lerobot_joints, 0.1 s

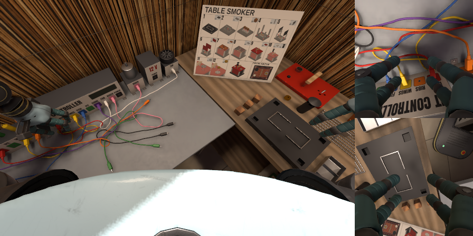R joints 69 122 -57 135 108 -93 -91, 260 -421 214, 0 0 -100, -30 96 0, 40, tips 18 -28 131, 19 28 131, -19 28 131, -19 -29 131. L joints 65 109 -79 124 89 -75 -57, 310 453 86, 2 1 -100, -29 96 1, 40, tips 18 28 131, 19 -29 131, -19 -28 131, -19 29 131. Torso joints 714. Base. Head 0 63. Camera 114 0 544, 45 0 -89, 0 -100 0
{"right_j1.pos": 68.8, "right_j2.pos": 121.8, "right_j3.pos": -56.8, "right_j4.pos": 134.7, "right_j5.pos": 108.2, "right_j6.pos": -92.5, "right_j7.pos": -90.7, "right_grip.pos": 36, "right_thumb_x.pos": 18.4, "right_thumb_y.pos": -28.3, "right_thumb_z.pos": 130.9, "right_index_x.pos": 18.6, "right_index_y.pos": 27.7, "right_index_z.pos": 131.1, "right_middle_x.pos": -18.6, "right_middle_y.pos": 28.3, "right_middle_z.pos": 131.2, "right_ring_x.pos": -18.6, "right_ring_y.pos": -28.6, "right_ring_z.pos": 130.8, "left_j1.pos": 65.5, "left_j2.pos": 109.1, "left_j3.pos": -79.0, "left_j4.pos": 124.2, "left_j5.pos": 88.6, "left_j6.pos": -74.7, "left_j7.pos": -56.9, "left_grip.pos": 36, "left_thumb_x.pos": 18.3, "left_thumb_y.pos": 28.0, "left_thumb_z.pos": 130.9, "left_index_x.pos": 18.6, "left_index_y.pos": -28.5, "left_index_z.pos": 131.0, "left_middle_x.pos": -18.6, "left_middle_y.pos": -28.2, "left_middle_z.pos": 130.7, "left_ring_x.pos": -18.6, "left_ring_y.pos": 28.7, "left_ring_z.pos": 131.0, "t1.pos": 713.9, "forward.pos": 0.0, "left.pos": 0.0, "turn_left.pos": 0.0, "pan.pos": -0.1, "tilt.pos": 63.1}

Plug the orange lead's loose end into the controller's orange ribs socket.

{"right_j1.pos": 68.8, "right_j2.pos": 121.8, "right_j3.pos": -56.8, "right_j4.pos": 134.6, "right_j5.pos": 108.2, "right_j6.pos": -92.5, "right_j7.pos": -90.8, "right_grip.pos": 36, "right_thumb_x.pos": 18.4, "right_thumb_y.pos": -28.4, "right_thumb_z.pos": 130.8, "right_index_x.pos": 18.6, "right_index_y.pos": 28.0, "right_index_z.pos": 131.1, "right_middle_x.pos": -18.6, "right_middle_y.pos": 28.4, "right_middle_z.pos": 131.5, "right_ring_x.pos": -18.6, "right_ring_y.pos": -29.1, "right_ring_z.pos": 130.6, "left_j1.pos": 64.9, "left_j2.pos": 99.0, "left_j3.pos": -75.8, "left_j4.pos": 126.3, "left_j5.pos": 86.2, "left_j6.pos": -78.3, "left_j7.pos": -57.4, "left_grip.pos": 36, "left_thumb_x.pos": 18.2, "left_thumb_y.pos": 27.8, "left_thumb_z.pos": 130.9, "left_index_x.pos": 18.6, "left_index_y.pos": -28.4, "left_index_z.pos": 131.1, "left_middle_x.pos": -18.6, "left_middle_y.pos": -28.0, "left_middle_z.pos": 130.8, "left_ring_x.pos": -18.6, "left_ring_y.pos": 28.9, "left_ring_z.pos": 131.1, "t1.pos": 713.9, "forward.pos": 0.0, "left.pos": 0.0, "turn_left.pos": 0.0, "pan.pos": 0.0, "tilt.pos": 63.0}
